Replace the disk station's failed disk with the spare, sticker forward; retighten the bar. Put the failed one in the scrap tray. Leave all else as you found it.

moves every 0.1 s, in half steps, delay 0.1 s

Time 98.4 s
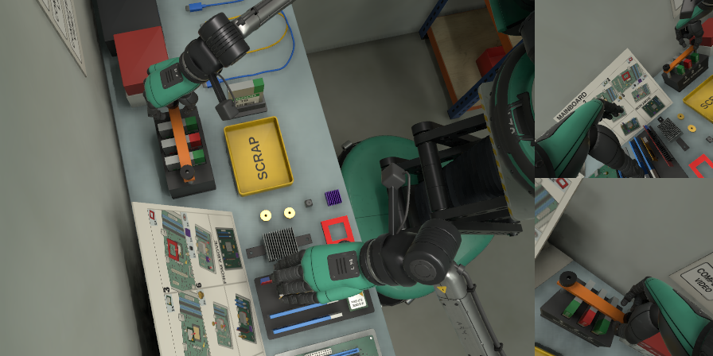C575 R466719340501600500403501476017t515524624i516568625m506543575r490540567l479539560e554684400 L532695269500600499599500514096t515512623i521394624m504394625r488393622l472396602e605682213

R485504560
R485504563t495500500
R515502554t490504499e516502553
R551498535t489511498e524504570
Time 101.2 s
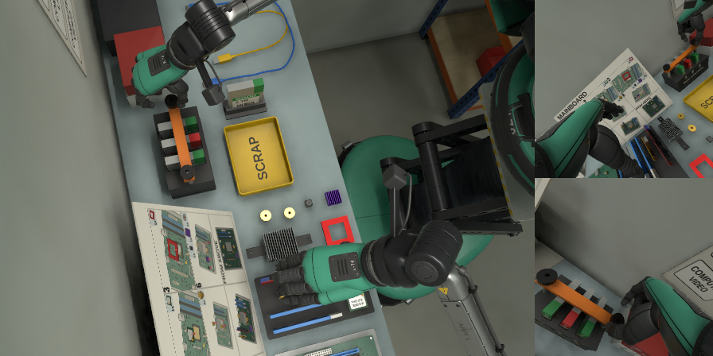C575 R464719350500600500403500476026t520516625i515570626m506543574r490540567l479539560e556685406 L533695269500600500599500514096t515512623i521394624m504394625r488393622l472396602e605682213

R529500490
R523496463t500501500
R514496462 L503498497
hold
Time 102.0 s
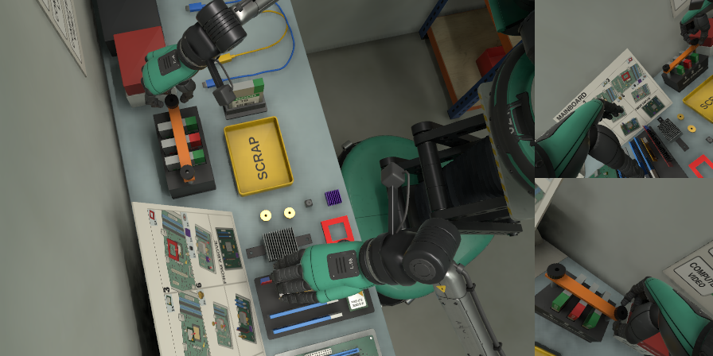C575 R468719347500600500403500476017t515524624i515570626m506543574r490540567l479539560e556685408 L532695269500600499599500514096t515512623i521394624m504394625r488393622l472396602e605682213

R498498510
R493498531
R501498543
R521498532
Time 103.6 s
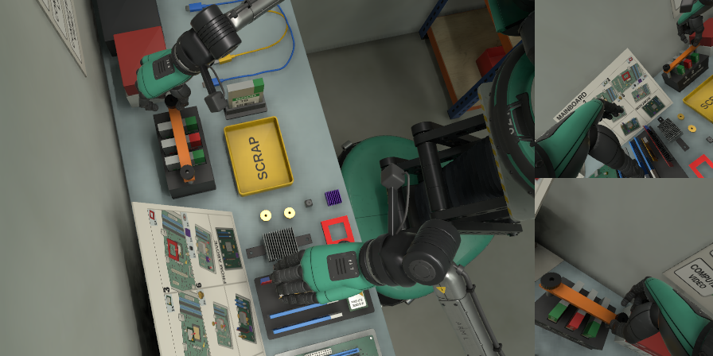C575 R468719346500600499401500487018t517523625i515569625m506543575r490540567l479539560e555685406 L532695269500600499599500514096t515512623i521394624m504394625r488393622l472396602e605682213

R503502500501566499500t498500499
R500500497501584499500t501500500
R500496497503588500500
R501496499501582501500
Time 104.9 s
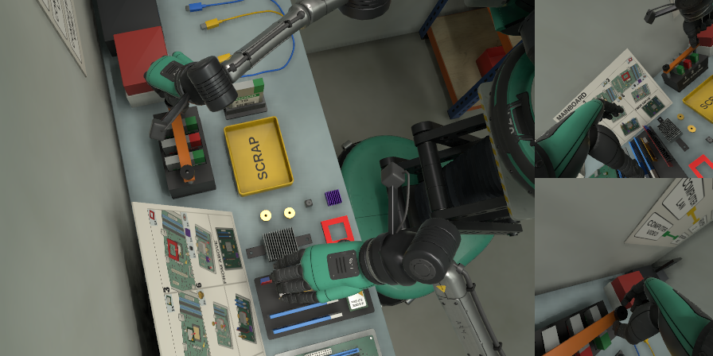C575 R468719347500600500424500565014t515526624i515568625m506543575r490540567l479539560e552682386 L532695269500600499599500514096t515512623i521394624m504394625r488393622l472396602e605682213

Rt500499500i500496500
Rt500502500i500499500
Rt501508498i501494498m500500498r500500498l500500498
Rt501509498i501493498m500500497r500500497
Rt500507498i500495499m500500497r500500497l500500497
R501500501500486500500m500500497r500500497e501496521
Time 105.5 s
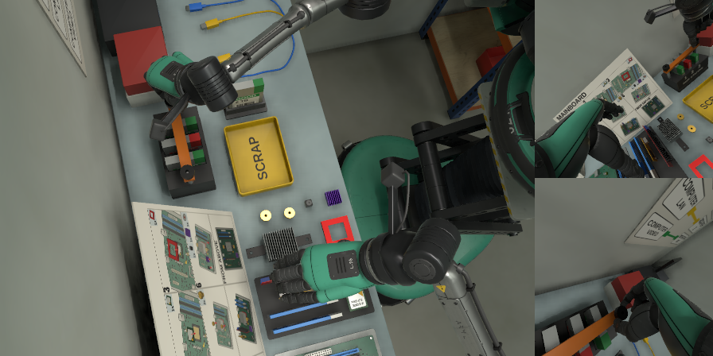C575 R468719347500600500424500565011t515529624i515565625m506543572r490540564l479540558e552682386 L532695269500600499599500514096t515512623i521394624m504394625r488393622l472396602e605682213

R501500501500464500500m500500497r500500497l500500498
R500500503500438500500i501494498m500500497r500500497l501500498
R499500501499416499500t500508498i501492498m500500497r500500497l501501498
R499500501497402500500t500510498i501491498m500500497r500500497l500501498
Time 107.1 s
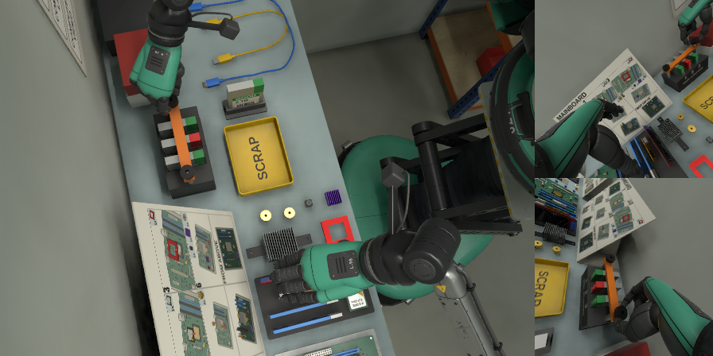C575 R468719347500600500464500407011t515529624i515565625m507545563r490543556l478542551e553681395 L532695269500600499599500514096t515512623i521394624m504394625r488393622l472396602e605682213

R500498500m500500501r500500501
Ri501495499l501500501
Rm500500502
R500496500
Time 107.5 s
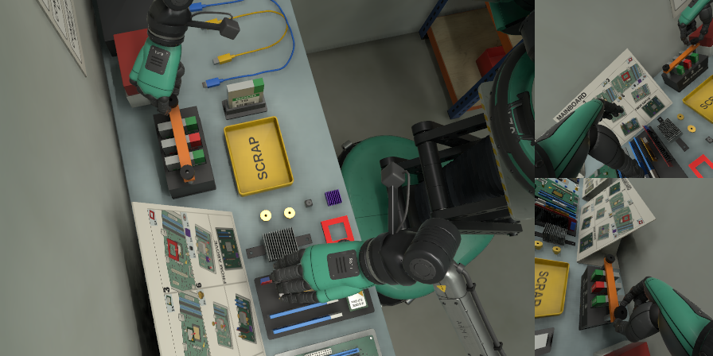C575 R468719347500600500464500407012t514529624i516565625m507545564r490543557l479542552e552681395 L532695269500600499599500514096t515512623i521394624m504394625r488393622l472396602e605682213

R501480501
R504466502
R518464508500508500500
R536476516500518500500
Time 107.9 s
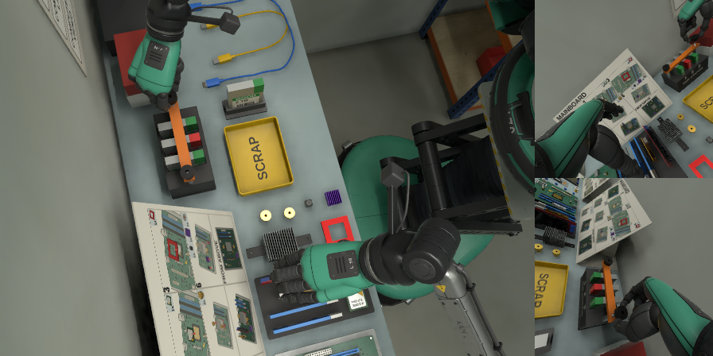C575 R470713347500600500462500407012t514529624i516565625m507545565r490543557l479542552e553680398 L532695269500600499599500514096t515512623i521394624m504394625r488393622l472396602e605682213

R558494528500528500500i500494498r500500501
R575504534500536500500t501508498i501493498m500500499r499500500e549532618
R585510536499538499500t501509498i501492498r500500499l500500499e558522616
R586512535499538499500t501511497i501490497
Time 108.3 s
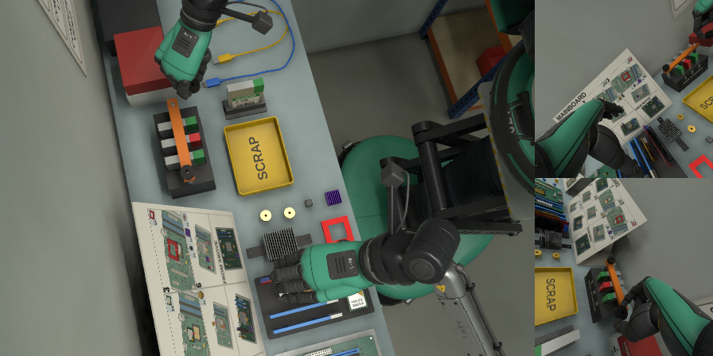C575 R483713354499600500442500419011t514529624i516565625m507545564r490542557l479542552e562686421 L532695269500600499599500514096t515512623i521394624m504394625r488393622l472396602e605682213

R585514533499538499500t501512497i501489497m500500499r500501499
R584510532499538499500t502513496i502488496
R583510535499538499500t501513496m500500499
R582510536500540497500t501513496i502487496
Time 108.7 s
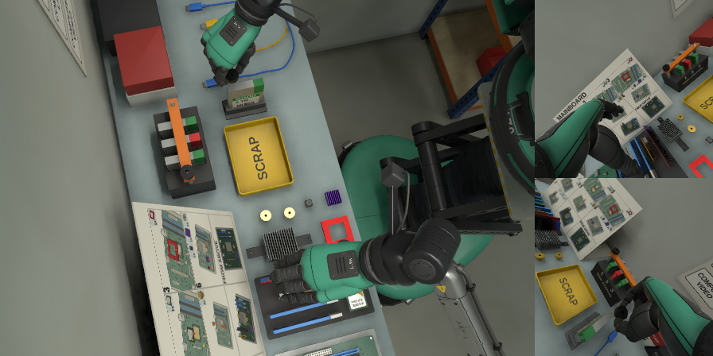C575 R501716361499600500422499437010t515530624i516565625m507545563r490543556l478542551e575687437 L532695269500600500599500514096t515512623i521394624m504394625r488393622l472396602e605682213

R579512533500540497500
R575516531501538499500
R569538531501534499500
R564564528500528497500
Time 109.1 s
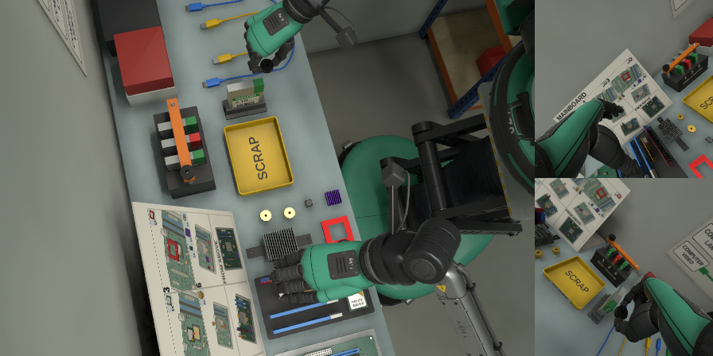C575 R516720367499600500408499461010t515530624i515565625m507545563r490543556l478542551e587684447 L532695269500600500599500514096t515512623i521394624m504394625r488393622l472396602e605682213

R553588522500522497500
R540598517501518499500t501511497i502489497r500500499
R528598512501512499500t501506499i501493499
R518590508500508500500t500505499i500494499m500500501r500499500
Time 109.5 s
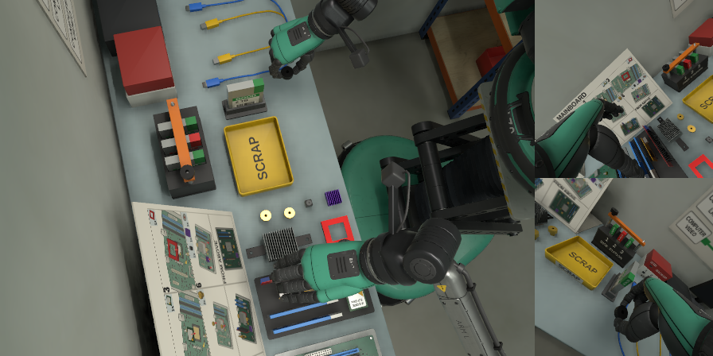C575 R525739371500600500404500473011t515530624i516565625m507545563r490543556l478542551e594686451 L532695269500600499599500514096t515512623i521394624m504394625r488393622l472396602e605682213

R510570505500506500500r500500501l500500501e503508500
R507548502m500500502e500510497
R501522501t500507499r500500501e499504499
Rt500506499
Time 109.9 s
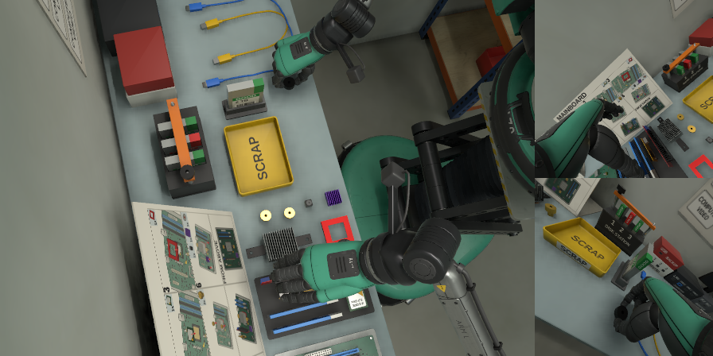C575 R527751372501600500403501476011t515529624i515565625m507545564r490543557l478542552e594688450 L532695269500600499599500514096t515512623i521394624m504394625r488393622l472396602e605682213

Rl501499501
hold
Rt500505499i501496499
R500500500t500502500i500498500l500501500
Rt500499500i500501500
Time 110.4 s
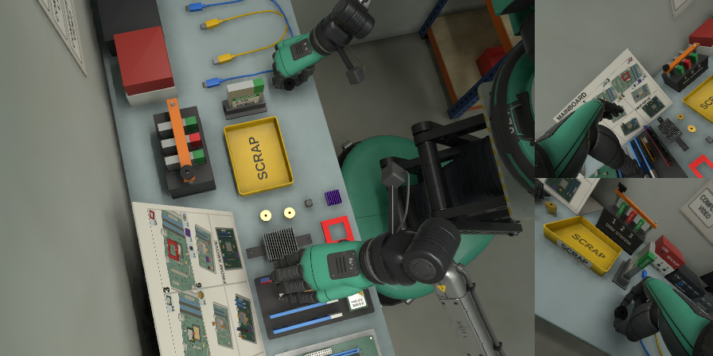C575 R527750372500600500403500476011t515529624i515566625m507545565r490542558l479541553e594688450 L532695269500600499599500514096t515512623i521394624m504394625r488393622l472396602e605682213

Rt500499500i500501500
Rt500498500i500502500
R500496500t500497500i500502500
R500492500t500494500i500505500m500499501r500499501l500499501
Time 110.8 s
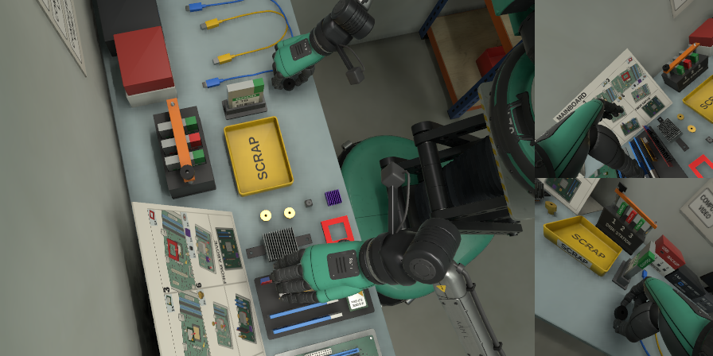C575 R527750372500600500403500476015t515526625i515568625m507545565r490542558l478542552e594688450 L532695269500600499599500514096t515512623i521394624m504394625r488393622l472396602e605682213

R500478500t500494500m500499505r500500502l500498503
R500460497m500500506r500497504l500499503
R496440496m500500506r500497504l500500503
R493424493m500500504r500498504l500500503
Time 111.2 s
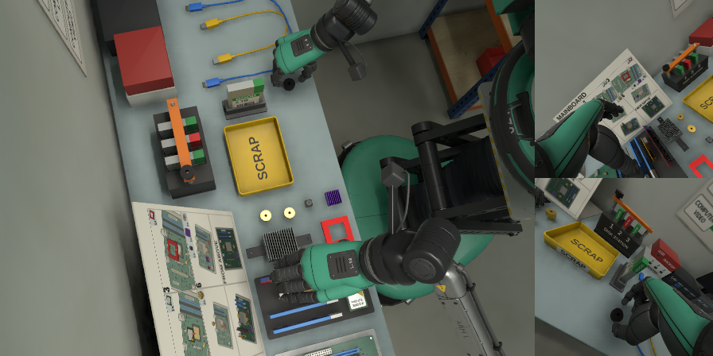C575 R526743371500600500403500476023t514521625i515572625m507544571r490539562l478540556e594686451 L532695269500600499599500514096t515512623i521394624m504394625r488393622l472396602e605682213

R486410485
R480404475m499500502r500500502
R466412460l501500501
R454428444m500500501r500501502l501499502
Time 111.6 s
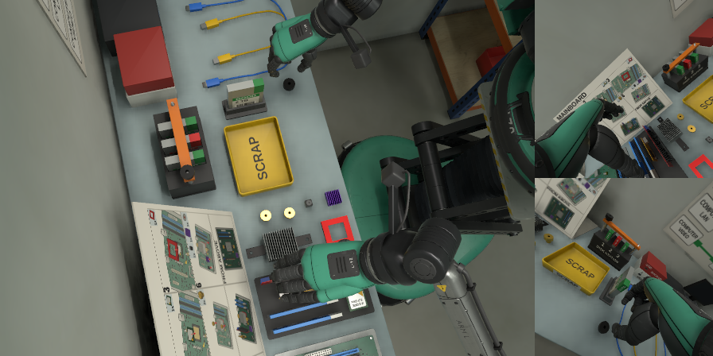C575 R522724366500600500403500476023t514520625i515573625m506544574r490539564l478540558e587685447 L532695269500600499599500514096t515512623i521394624m504394625r488393622l472396602e605682213

R441452430r500501501l501500501
R434472422r500501501l500499501e417518422
R433482418e423510416
R433482418
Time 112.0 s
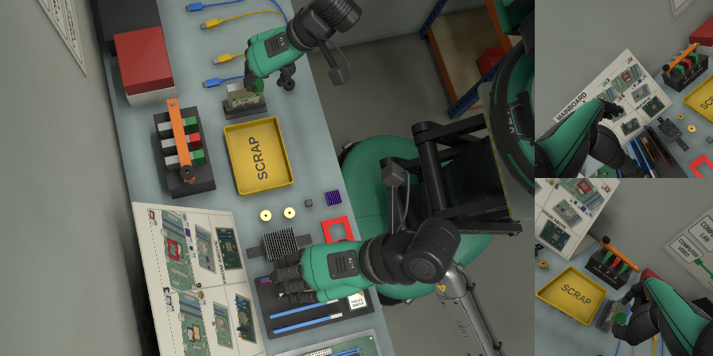C575 R509717351501600500403501476023t514520625i515573625m506544574r490540566l478539560e570689431 L532695269500600499599500514096t515512623i521394624m504394625r488393622l472396602e605682213

R433484418
R430482418
R430484418
R431484419
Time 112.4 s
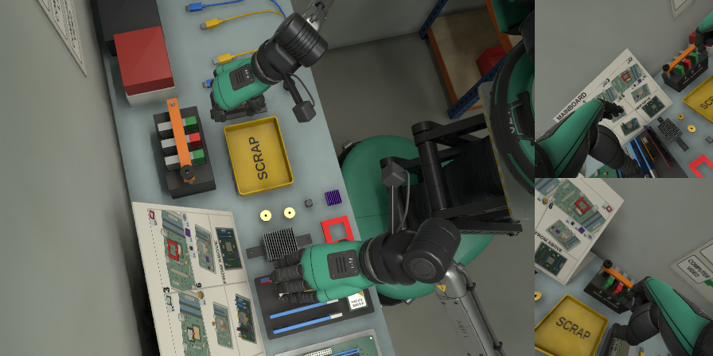C575 R495713334501600500403502475023t514520625i515573625m506544574r490540566l478539560e558688412 L532695269500600499599500514096t515512623i521394624m504394625r488393622l472396602e605682213

R431488419
R431492419
R437504425
R446514438
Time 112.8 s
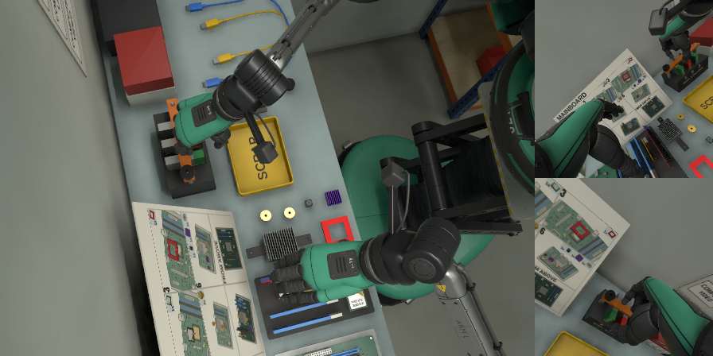C575 R481712318502600500403502475023t514520625i515573625m506544574r490540566l478539560e553684391 L532695269500600499599500514096t515512623i521394624m504394625r488393622l472396602e605682213

R466526463
R484532485
R494536500e501512504
R500530503
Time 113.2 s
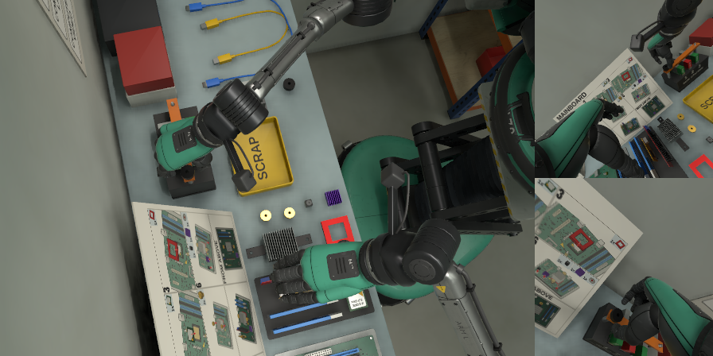C575 R477718313501600500403501476023t514520625i515573625m506544574r490540566l478539560e552685384 L532695269500600499599500514096t515512623i521394624m504394625r488393622l472396602e605682213

R501518501
R500506500
hold
hold
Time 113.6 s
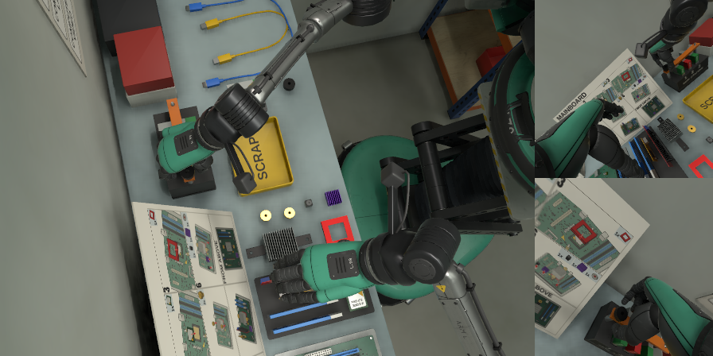C575 R477720313500600500403500476023t514520625i515573625m506544574r490540566l478539560e553686385 L532695269500600499599500514096t515512623i521394624m504394625r488393622l472396602e605682213

R493500522t501503500i500497500
R493500542t501505499i500496499
R511498542t500503500i500498500
R532496520t500505499i500496499m500500499l501500499
R527498486t500499500i500500501m499500500l501500500
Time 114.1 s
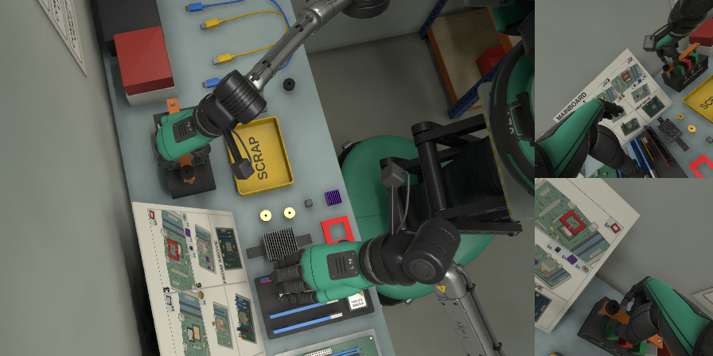C575 R478720319500600500403500476017t515524624i515570625m506544574r490540566l478539560e553688392 L532695269500600499599500514096t515512623i521394624m504394625r488393622l472396602e605682213

R513500455t500499500i500501500
R512504442m500500501
R517504438
R485500451i502492499
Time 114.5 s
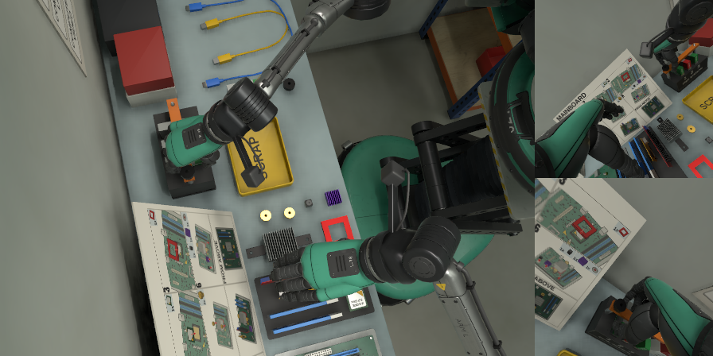C575 R481720312500600500403500476021t515524624i514577626m506543574r490540566l479539560e553688386 L531695270500600499599500514096t515512623i521394624m504394625r488393622l472396602e605682213

R446492471i501494500
R450494508i500498500
R476502541i499500500e497496527
R482506560
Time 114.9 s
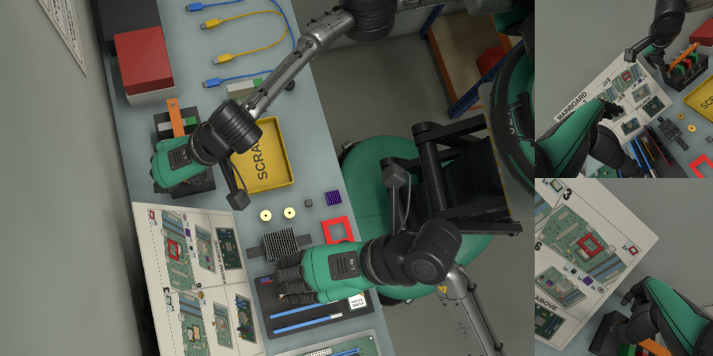C575 R474720308501600500403501476018t517524624i516569625m506543574r490540566l479539560e552684380 L532695269500600500599500514096t515512623i521394624m504394625r488393622l472396602e605682213

R482504563t495500500
R513502556t493504500
R549498536t492511499
R550498492t496504499
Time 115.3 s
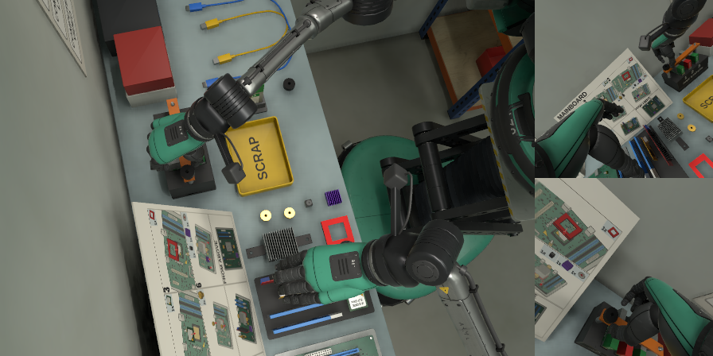C575 R476720318500600500403500476020t517522625i515570625m506544575r490540566l479539560e553687391 L532695269500600499599500514096t515512623i521394624m504394625r488393622l472396602e605682213

R526500460t498501499
R518502443t500499500
R518502440500498500500
R484500450i502492500
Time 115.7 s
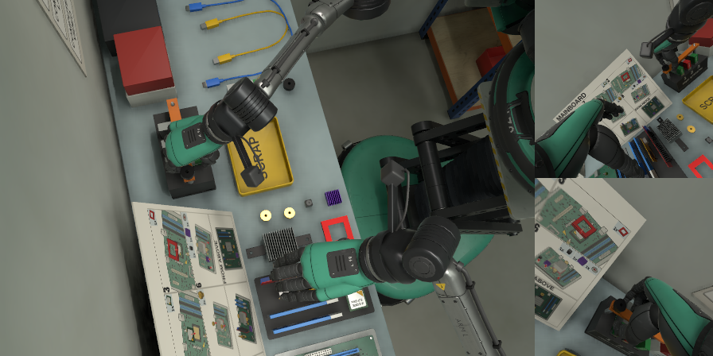C575 R481720312500600500403500476021t515524624i514577626m506544575r490540566l479539560e553688386 L532695269500600499599500514096t515512623i521394624m504394625r488393622l472396602e605682213

R443494471i501494499
R450494508i500498500e498476472
R478500542i499500500
R483504559i500501500
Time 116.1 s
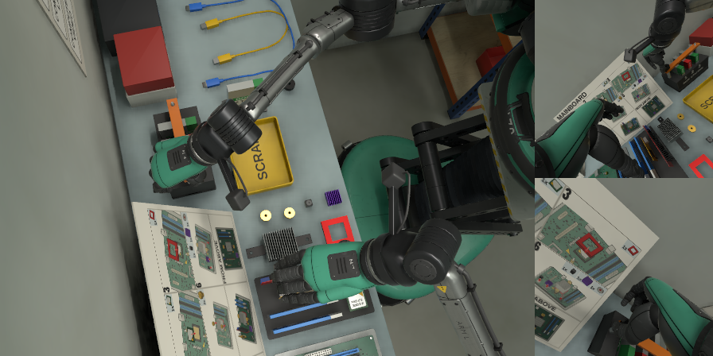C575 R474720308501600500403501475018t517523624i515569625m506543575r490540566l479539560e553684380 L532695269500600500599500514096t515512623i521394624m504394625r488393622l472396602e605682213

R482506563t494501500
R513502556t492504500
R549498536t492511499
R550498492t497505499
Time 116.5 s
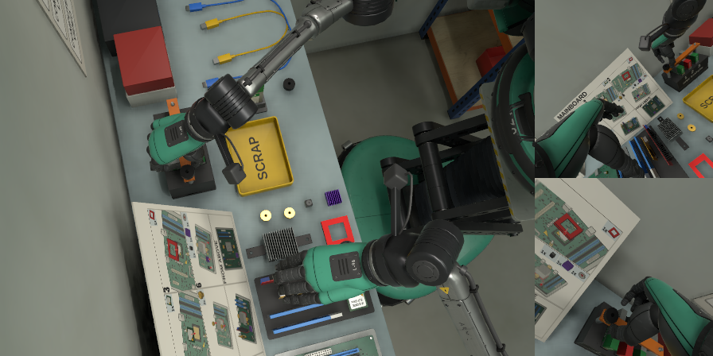C575 R475720318500600500403500476020t517522625i515570625m506544575r490540566l479539560e553687391 L532695269500600499599500514096t515512623i521394624m504394625r488393622l472396602e605682213

R526500460t498501499
R518502443
R519502441t500499500e497492462
R485500451i501492500e495480447
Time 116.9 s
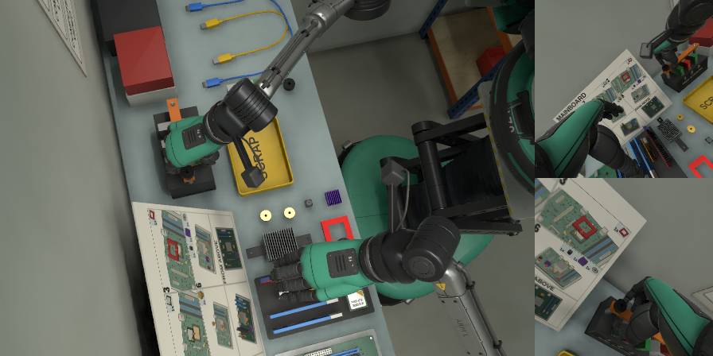C575 R481720312500600500403500476021t515524624i514577626m506544575r490540566l479539560e553687386 L532695269500600499599500514096t515512623i521394624m504394625r488393622l472396602e605682213

R443492471
R449496509i500499500
R476500541
R483504559
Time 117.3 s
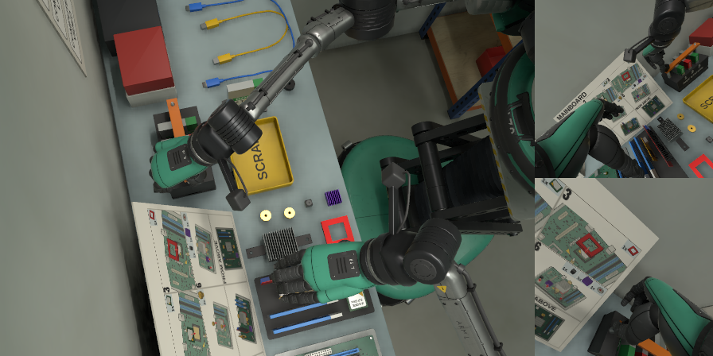C575 R474720308501600500403501475018t517524624i515570626m506544575r490540566l479539560e552684380 L532695269500600499599500514096t515512623i521394624m504394625r488393622l472396602e605682213

R482504563
R515502557t492502500
R551498540t490510500
R550498495t495506499
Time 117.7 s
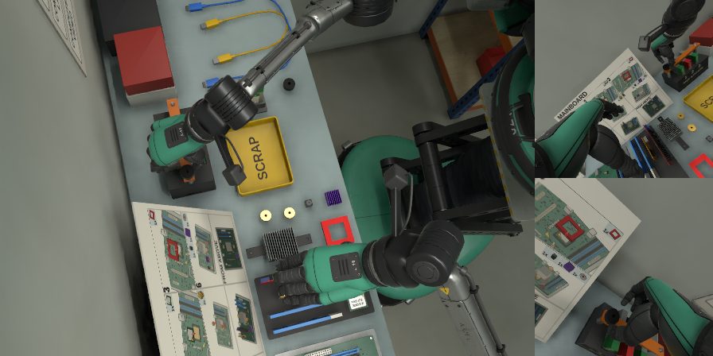C575 R476719318500600500403500476021t517521625i515570625m506544575r490540566l479539560e553687391 L532695269500600500599500514096t515512623i521394624m504394625r488393622l472396602e605682213

R526500460t498502500
R518502443
R518502440e497492462
R485500451i502492499e497480446
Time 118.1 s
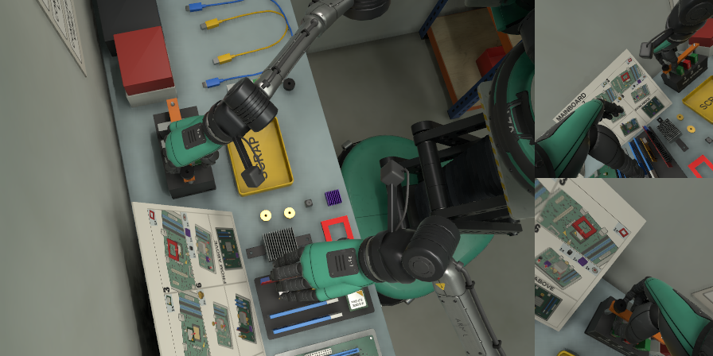C575 R481720312500600500403500476021t515524625i514577626m506544575r490540566l479539560e553687386 L532695269500600499599500514096t515512623i521394624m504394625r488393622l472396602e605682213

R445492472
R449494509i500499500
R476502541
R483506559
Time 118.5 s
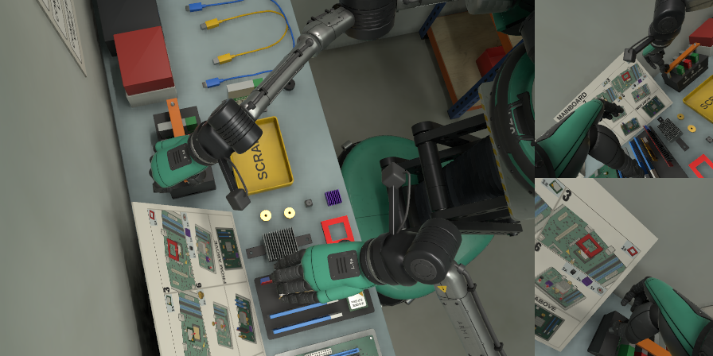C575 R474719308501600500403501475018t517524625i515570625m506544575r490540566l479539560e553684380 L532695269500600499599500514096t515512623i521394624m504394625r488393622l472396602e605682213

R482506563
R515502557t492501500
R549498542t489509499
R548498496t494506499
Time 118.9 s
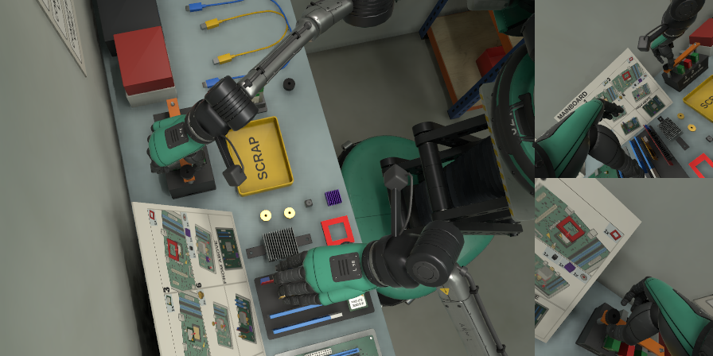C575 R476719318500600500403500476021t518521625i515570625m506544575r490540566l479539560e553687391 L532695269500600500599500514096t515512623i521394624m504394625r488393622l472396602e605682213

R524500461t497502499
R519504441t499500500e495492462
R519504441
R484500453i502492499
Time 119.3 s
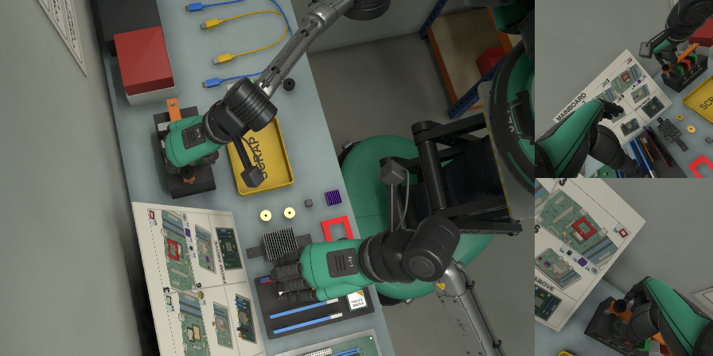C575 R481720312500600500403500476021t514524624i514576626m506544575r490540566l479539560e553687386 L532695269500600499599500514096t515512623i521394624m504394625r488393622l472396602e605682213

R443492474
R450494508i500499500
R477500540
R483504559
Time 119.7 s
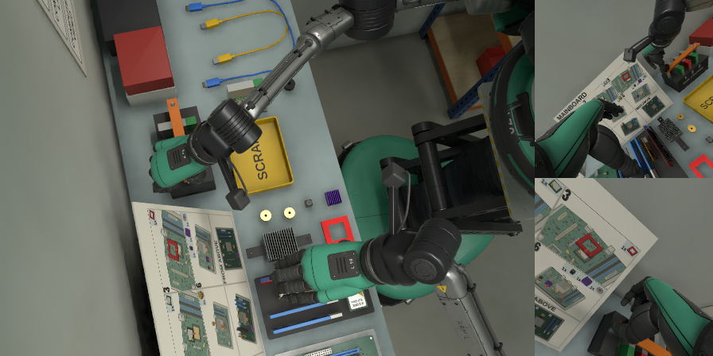C575 R474719308501600500403501475018t517523625i516569625m506544575r490540566l479539560e552684380 L532695269500600499599500514096t515512623i521394624m504394625r488393622l472396602e605682213

R479506563
R495504554t492503500
R517502533t490511499
R527500491t495507499
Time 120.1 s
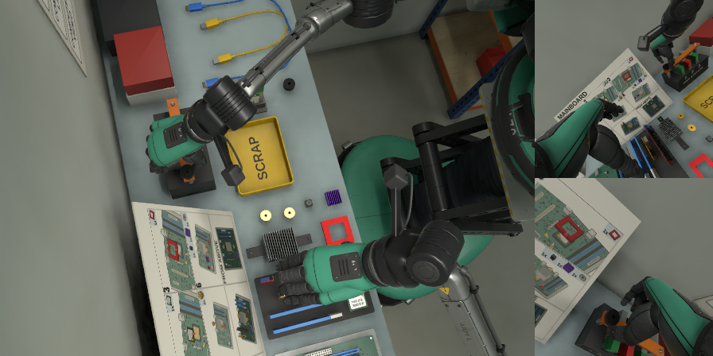C575 R473719318500600500403500476021t517521625i515570625m506544575r490540566l479539560e553686388 L532695269500600499599500514096t515512623i521394624m504394625r488393622l472396602e605682213

R523498463t498502499
R514496462e498490477
Rt501499500
hold
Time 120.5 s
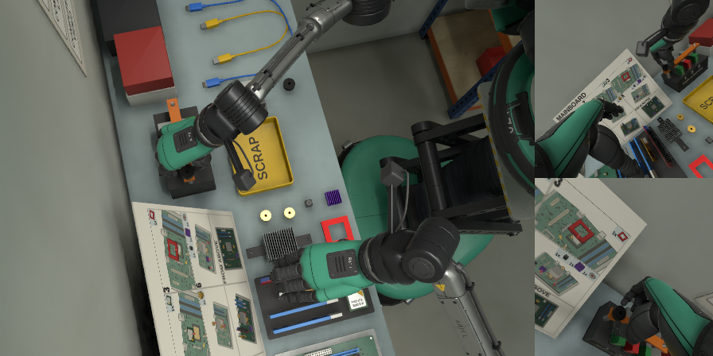C575 R477719312500600500403500476017t515525624i515570625m506544575r490540566l479539560e553686385 L532695269500600500599500514096t515512623i521394624m504394625r488393622l472396602e605682213

hold
R499500501
hold
R498498510
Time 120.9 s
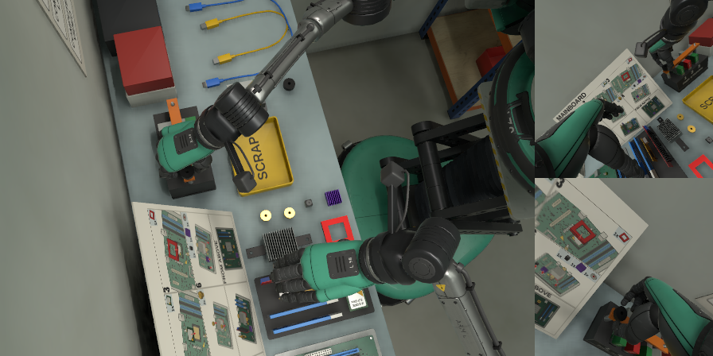C575 R477720313500600500403500476018t515524624i515570625m506544575r490540566l479539560e553686385 L532695269500600499599500514096t515512623i521394624m504394625r488393622l472396602e605682213

R492498532
R501500543
R523498531
R531498501
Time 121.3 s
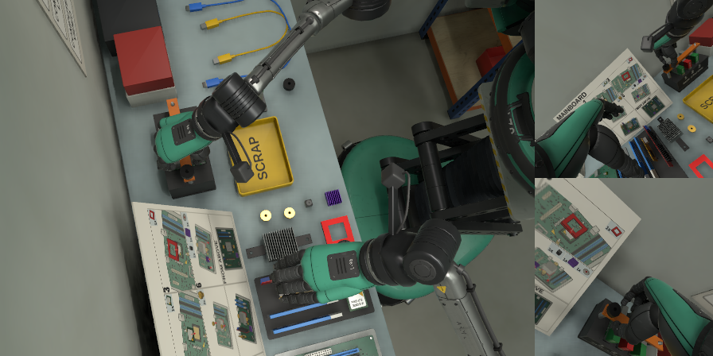C575 R477720319500600500403500476018t515524624i515570625m506544575r490540566l479539560e553687392 L532695269500600499599500514096t515512623i521394624m504394625r488393622l472396602e605682213

R520498468
R512502448
R519504441
R504502445
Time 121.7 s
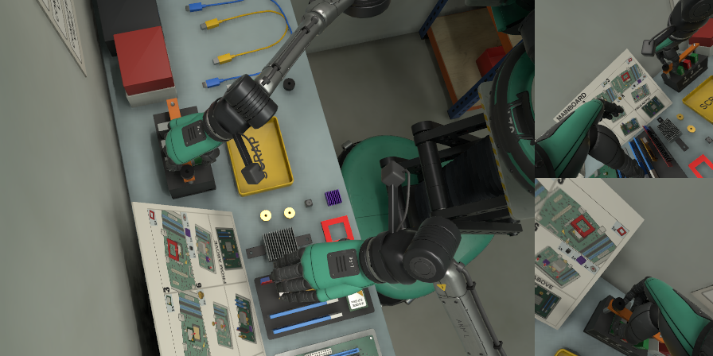C575 R480719313500600500403500476021t515524624i514576626m506544575r490540566l479539560e553687387 L532695270500600499599500514096t515512623i521394624m504394625r488393622l472396602e605682213

R461496457i501491499
R442492488i500497500
R465498527i499500500
R481504553i500501500
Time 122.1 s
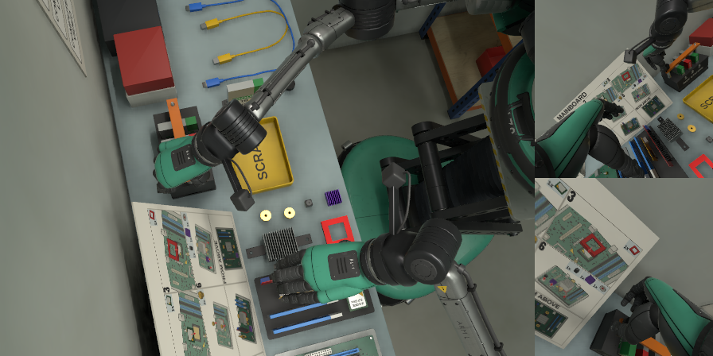C575 R474719307501600500403501475017t515524624i515569626m506544575r490540566l479539560e553684378 L532695269500600499599500514096t515512623i521394624m504394625r488393622l472396602e605682213

R479506563t498500500e497502544
R485504557t493500500
R508502547
R523502514500508500500t491512499
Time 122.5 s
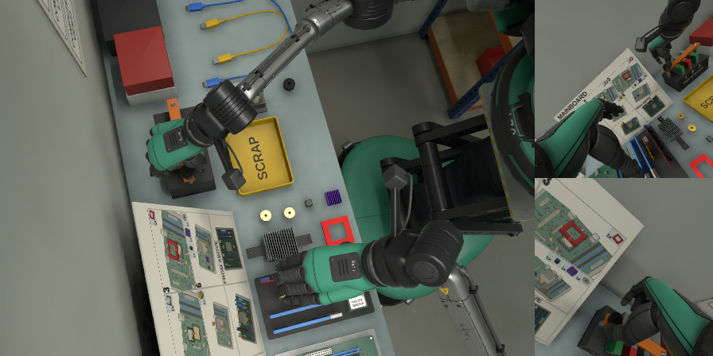C575 R473719317500600500403500476024t519518625i515570625m506544575r490540566l479539560e553685387 L532695269500600500599500514096t515512623i521394624m504394625r488393622l472396602e605682213

R525500474500524500500t496504499
R517498460500546500500t499501500
R508498471501570499500
R500498492501584499500
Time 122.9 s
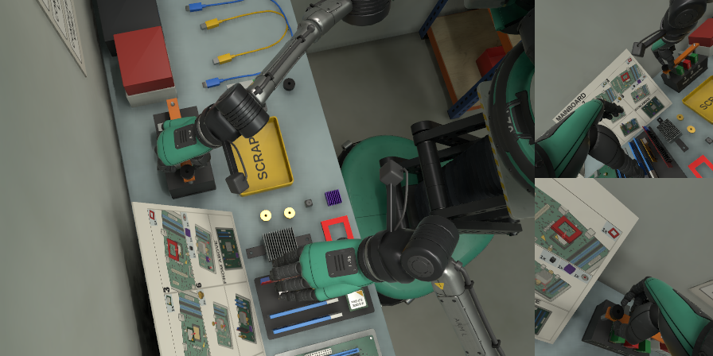C575 R477720313500600499400500498017t514524624i515570625m506544575r490540566l479539560e553685379 L532695269500600499599500514096t515512623i521394624m504394625r488393622l472396602e605682213

R500500500501590501500e511468406
R501500504501572501500
R501496501501538501500
hold
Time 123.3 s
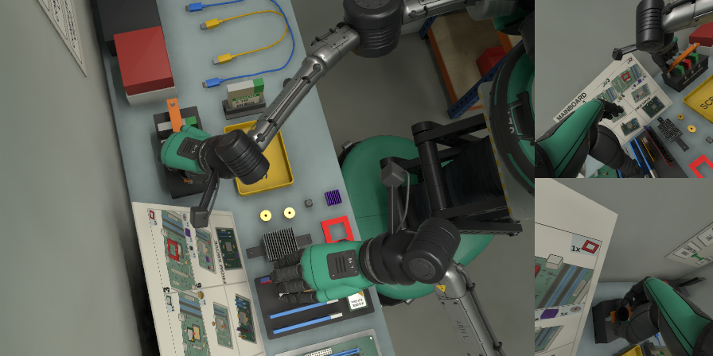C575 R477720313500600499414500550018t515524624i515570625m506544575r490540566l479539560e555680365 L532695269500600499599500514096t515512623i521394624m504394625r488393622l472396602e605682213

hold
hold
Rt500505500i500495500
hold
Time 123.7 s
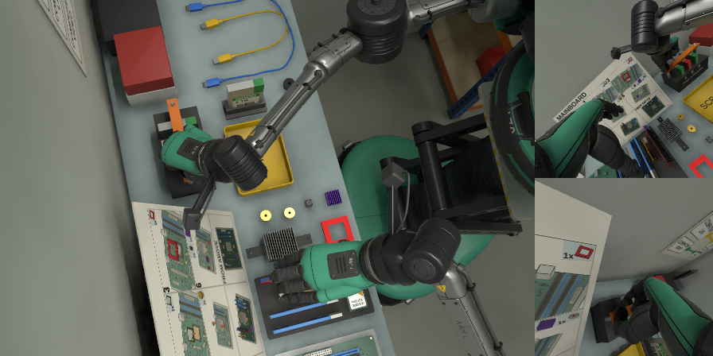C575 R477720313500600500414500552017t515524624i515569625m506544575r490540566l479539560e555680364 L532695269500600499599500514096t515512623i521394624m504394625r488393622l472396602e605682213

Rt500505500i500495500
Rt500499500i500495500
Rt500502499i500498499
Rt501508498i501494498m500500498r500500499l500500499
Rt501514497i501490497m500500497r500500497l500500497
